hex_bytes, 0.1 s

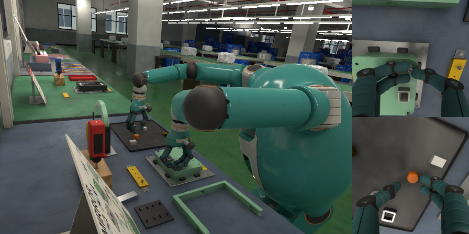R -145 429 1070, -1 100 1, -61 0 -79, 36, tips 0 -27 146, 12 27 147, -12 26 147. L 38 436 751, -1 100 0, -87 -1 -50, 1, tips 0 10 129, 12 -9 130, -12 -7 129. Base. Camera 483, 3 31 95, 100 -9 0

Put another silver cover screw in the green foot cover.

800800800800800800B6F80080080080080080080080080080080080D800800800FFF800800800800800800800800800800800800
